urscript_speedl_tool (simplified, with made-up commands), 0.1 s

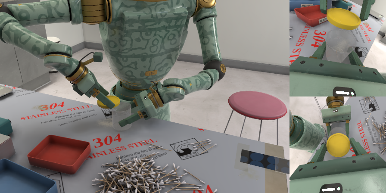R -125 397 744, 60 77 22, 34 1 -94, 76. L -83 479 758, -89 42 -20, -22 0 98, 67. Camera 1134, 0 46 89, 100 0 0

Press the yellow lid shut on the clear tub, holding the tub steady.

right: speedl(in_tool([0.000, 0.000, 0.000, 0.00, 0.00, 0.00]), a=5)
right: rq_move(89)
left: speedl(in_tool([0.000, 0.000, 0.000, 0.00, 0.00, 0.00]), a=5)
left: rq_move(107)
